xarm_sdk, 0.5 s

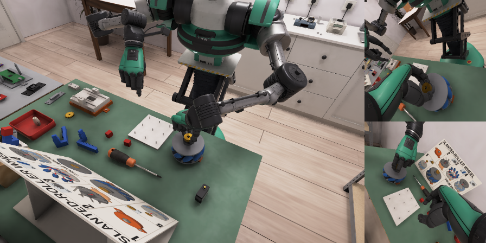R 454 -101 988, 0 1 -100, 91 42 1, 16, tips 15 25 125, 15 68 126, 6 44 74, -10 41 66, -21 39 59. L 513 117 912, 1 0 -100, 68 73 1, 22, tips 16 -27 124, 24 -63 125, 6 -66 125, -10 -42 56, -22 -41 51. Base. Camera 935 264 1408, -66 -28 -69, -42 91 4
right.set_servo_cartesian([453.8, -101.2, 987.6, 179.7, -0.2, 115.0])
right.set_gripper_position(141)
right.move_thumb(15.2, 25.1, 124.8)
right.move_index(15.0, 68.4, 125.7)
right.move_middle(6.2, 43.8, 74.1)
right.move_ring(-10.0, 40.7, 65.5)
right.move_little(-20.9, 39.3, 59.4)
left.set_servo_cartesian([513.1, 117.4, 912.4, 179.4, 0.5, 136.9])
left.set_gripper_position(197)
left.move_thumb(16.4, -27.2, 124.1)
left.move_index(24.1, -63.2, 124.9)
left.move_middle(5.7, -65.7, 125.0)
left.move_ring(-10.5, -42.3, 56.0)
left.move_little(-21.9, -41.4, 51.0)
base.move(0.0, 0.0, 0.0)

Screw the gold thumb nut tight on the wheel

right.set_servo_cartesian([454.5, -101.3, 987.2, 179.7, -0.3, 115.1])
right.set_gripper_position(139)
right.move_thumb(15.3, 25.1, 124.8)
right.move_index(14.7, 68.1, 125.7)
right.move_middle(6.1, 43.3, 73.8)
right.move_ring(-10.0, 40.6, 64.7)
right.move_little(-21.4, 39.3, 58.8)
left.set_servo_cartesian([515.1, 115.8, 910.7, 179.4, 0.2, 145.3])
left.set_gripper_position(295)
left.move_thumb(16.0, -21.0, 124.3)
left.move_index(24.2, -70.7, 125.3)
left.move_middle(5.7, -71.9, 124.8)
left.move_ring(-10.5, -42.4, 57.1)
left.move_little(-21.4, -40.9, 51.6)
base.move(0.0, -0.1, 0.0)
